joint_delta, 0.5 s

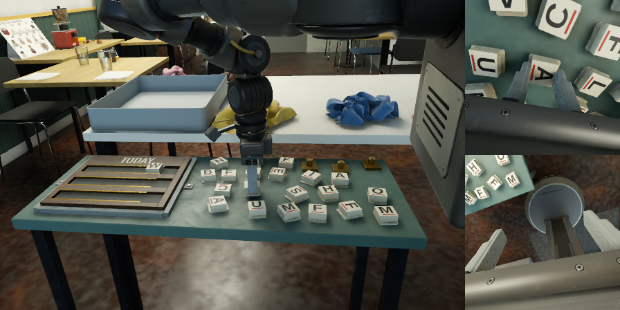R joints 122 -6 -85 118 -75 28 -141, 315 42 330, 0 0 -100, 0 -100 0, 110. L joints 88 62 -118 111 -63 -11 60, 411 426 29, 0 0 -100, 97 23 0, 33. Torso joints 691. Base. Camera -294 274 437, 87 24 -42, 25 -97 -5

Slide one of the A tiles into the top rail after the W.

R500500500499500500499500 L558580522456456543369468 B500500500
